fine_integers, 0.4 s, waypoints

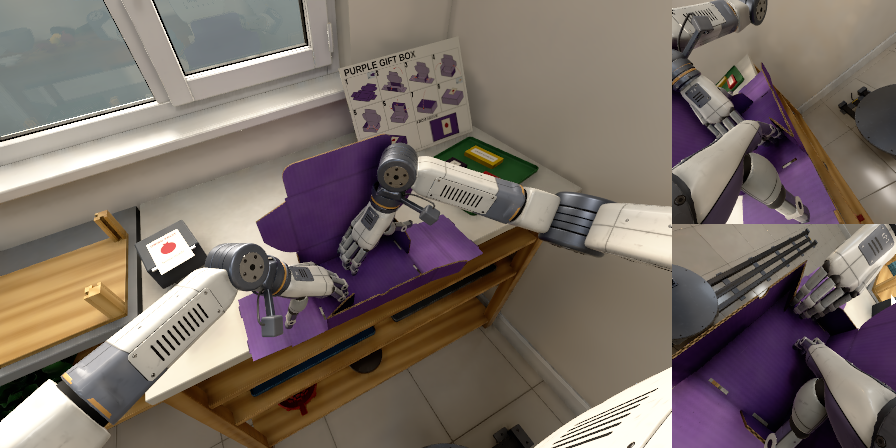R 535 -65 880, 12 -35 -93, -7 93 -36, 96, tips 15 -36 106, 21 130 107, 3 131 108, -13 131 104, -31 125 83. L 462 130 882, 0 5 -100, 1 100 5, 96, tips 15 12 123, 21 -106 124, 4 -106 125, -12 -107 122, -28 -103 103. Base. Camera 157 180 1440, 65 -24 -72, -43 -90 -9
53457,-6455,87962,-1357,29870,-5432,9600,1525,-3645,10609,2130,12988,10675,344,13062,10784,-1272,13059,10421,-3068,12504,8327,46157,13049,88195,182,31363,798,9600,1496,1243,12288,2058,-10601,12373,410,-10638,12515,-1239,-10663,12170,-2782,-10285,10305,0,0,0

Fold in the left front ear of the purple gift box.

53456,-6745,86510,-1613,29915,-6146,9600,1392,-3247,10903,2163,13031,10645,701,13262,10919,-1219,13129,10435,-3036,12511,8316,47111,13953,93638,166,31393,583,8281,1499,90,12453,2090,-9618,12534,410,-9380,12516,-1238,-9448,12173,-2776,-8982,10918,-1,-7,-2
